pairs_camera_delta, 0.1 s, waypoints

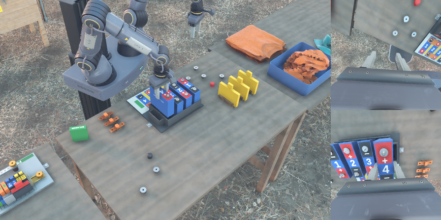R -17 -76 1530, 0 70 72, -77 46 -45, 40. L 166 -432 1796, 0 69 72, -50 63 -60, 58. Base. Camera 1213, 0 -69 -72

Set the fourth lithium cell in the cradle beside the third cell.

R: position x=+0 y=-2 z=-4 rotation rx=+0.0 ry=-0.4 rz=-0.1 grip=-40 | L: position x=+0 y=+0 z=+0 rotation rx=-0.2 ry=-0.2 rz=+0.0 | base forward=+1 left=+0 turn_left=+0.0
